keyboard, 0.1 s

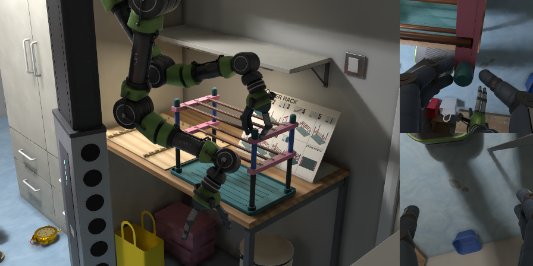R 19 928 1406, 0 100 0, 89 0 45, 126, tips 0 -75 146, 12 74 147, -12 74 147. L 186 694 1633, -5 100 5, 67 7 -74, 33, tips 0 26 145, 12 -25 147, -12 -25 146. Base. Camera 1007, 0 39 92, 100 0 0

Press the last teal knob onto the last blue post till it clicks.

L> d1 r16 z13 thumb 0 3 0 index 0 -4 0 middle 0 -4 0
